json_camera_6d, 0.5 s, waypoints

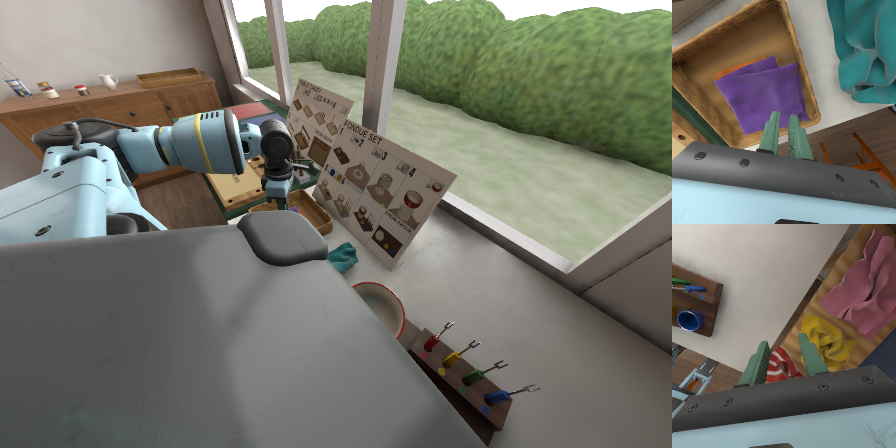R 439 270 144, 8 65 75, 99 6 -16, 40. L -147 -35 636, -7 72 69, -2 69 -72, 13. Base. Head 54 46. Camera 550, 0 -70 -72
{"right": {"position": [0.439, 0.270, 0.144], "rotation": [0.147, -0.756, 0.638, 0.986, 0.058, -0.159], "gripper": 0.040}, "left": {"position": [-0.147, -0.035, 0.636], "rotation": [0.997, 0.067, 0.030, -0.025, 0.692, -0.721], "gripper": 0.013}, "base": [0.000, 0.000, 0.000], "head": [0.949, 0.800]}

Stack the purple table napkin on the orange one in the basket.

{"right": {"position": [0.439, 0.270, 0.144], "rotation": [0.147, -0.756, 0.638, 0.986, 0.058, -0.159], "gripper": 0.040}, "left": {"position": [-0.133, -0.004, 0.652], "rotation": [0.806, 0.433, -0.404, -0.592, 0.558, -0.581], "gripper": 0.010}, "base": [0.000, 0.000, 0.000], "head": [0.948, 0.800]}
